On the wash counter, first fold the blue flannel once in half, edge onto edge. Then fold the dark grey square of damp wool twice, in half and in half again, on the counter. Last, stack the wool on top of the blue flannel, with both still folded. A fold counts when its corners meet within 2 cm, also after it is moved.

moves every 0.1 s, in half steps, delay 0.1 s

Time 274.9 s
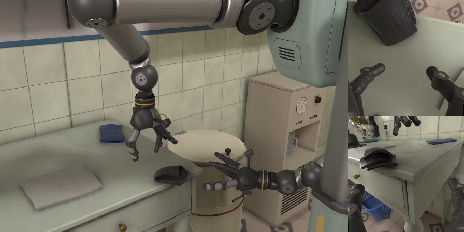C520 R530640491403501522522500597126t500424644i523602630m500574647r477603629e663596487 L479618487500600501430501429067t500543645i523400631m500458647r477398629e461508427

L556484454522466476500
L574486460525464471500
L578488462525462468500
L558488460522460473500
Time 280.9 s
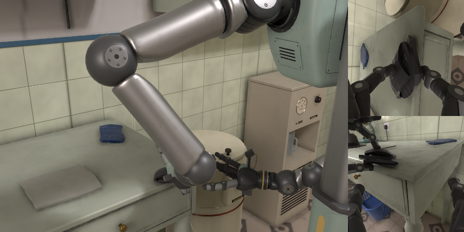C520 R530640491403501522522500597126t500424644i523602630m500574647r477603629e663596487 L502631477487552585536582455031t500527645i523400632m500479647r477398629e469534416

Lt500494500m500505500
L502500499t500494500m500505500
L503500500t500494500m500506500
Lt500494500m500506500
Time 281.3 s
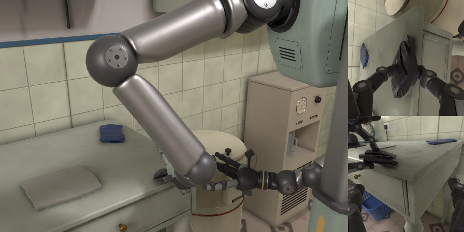C520 R530640491403501522522500597126t500424644i523602630m500574647r477603629e663596487 L503631477487552585536582455020t500521645i523400632m500483647r477398629e470535415

Lt500494499m500507499
Lt500493500m500508499
Lt500493499m500504498
Lm500504498
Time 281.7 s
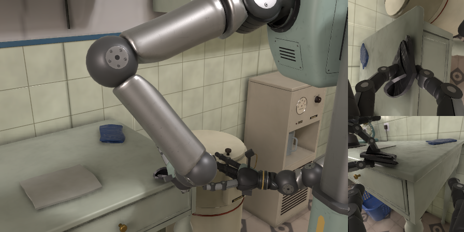C520 R530640491403501522522500597126t500424644i523602630m500574647r477603629e663596487 L503631477487552585536582455016t500517646i523400632m500484649r477398629e470535415

Lt500495498m500511496
Lt500491496i500500499m500519493r500504504
Lt500487494i500503503m500526489r500506505
Lt500487494i500506505m500525489r500506505
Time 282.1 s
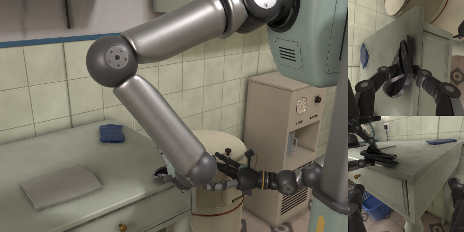C520 R530640491403501522522500597126t500424644i523602630m500574647r477603629e663596487 L503631477487552585536582455012t500514645i523402633m500485648r477399631e470535415

Li500506504r500506505
Li500506504r500506505
Li500505503r500507505
Li500507504
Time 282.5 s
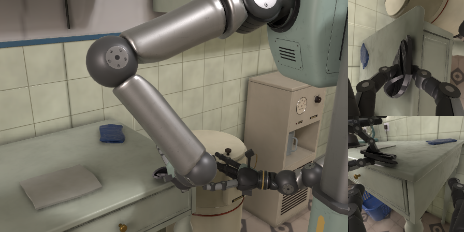C520 R530640491403501522522500597126t500424644i523602630m500574647r477603629e663596487 L503631477487552585536582455009t500513644i523410639m500486648r477408638e470535415

Li500507504
Li500507504r500504502
L502498499i500506503r500504502
L503490497r500505503
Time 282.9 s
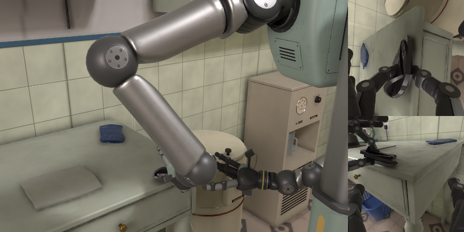C520 R530640491403501522522500597126t500424644i523602630m500574647r477603629e663596487 L503631477487552585536582455009t500513644i523417643m500486648r477414641e470535415

L504480499i500504502r500505503
L506472498i500503501
L506464498
L504456499t500490496r500501500
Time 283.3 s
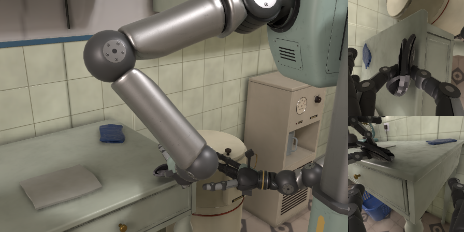C520 R530640491403501522522500597126t500424644i523602630m500574647r477603629e663596487 L503625476487552584536582455008t500512643i523422645m500487648r477418644e468531416

L503450500
L501450502r500501500
L501456502r500502501
L501476502r500503501
